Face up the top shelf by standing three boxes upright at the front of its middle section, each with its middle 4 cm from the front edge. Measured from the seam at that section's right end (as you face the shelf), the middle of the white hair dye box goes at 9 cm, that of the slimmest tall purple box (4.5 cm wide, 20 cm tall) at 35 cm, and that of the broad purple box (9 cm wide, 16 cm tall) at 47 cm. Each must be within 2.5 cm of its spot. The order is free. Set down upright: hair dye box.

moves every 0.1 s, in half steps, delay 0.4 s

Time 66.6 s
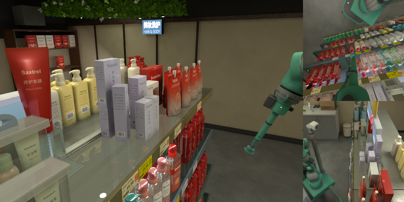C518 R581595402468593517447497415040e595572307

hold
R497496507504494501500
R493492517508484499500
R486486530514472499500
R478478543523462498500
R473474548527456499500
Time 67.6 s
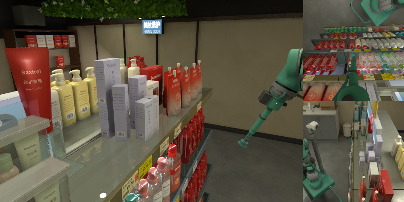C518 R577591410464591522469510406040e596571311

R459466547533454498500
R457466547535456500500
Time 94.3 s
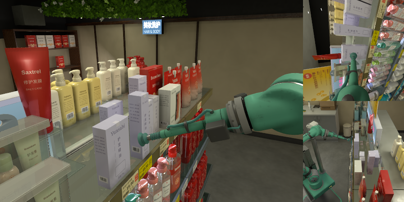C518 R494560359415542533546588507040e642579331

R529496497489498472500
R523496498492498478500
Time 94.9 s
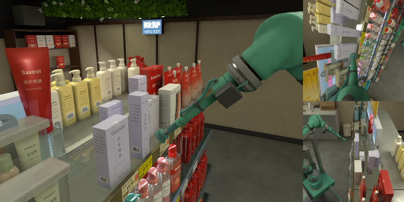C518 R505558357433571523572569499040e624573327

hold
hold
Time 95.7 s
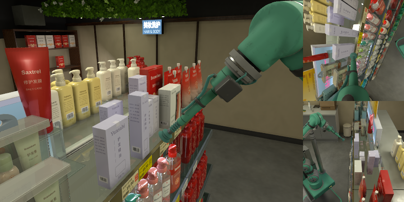C518 R506557356437574521576565499040e619571328

hold
hold
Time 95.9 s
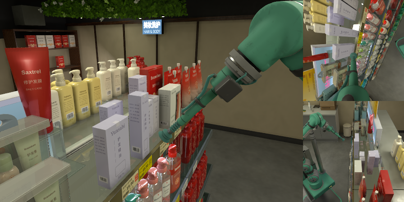C518 R506557356437574521576565499040e619571328

done
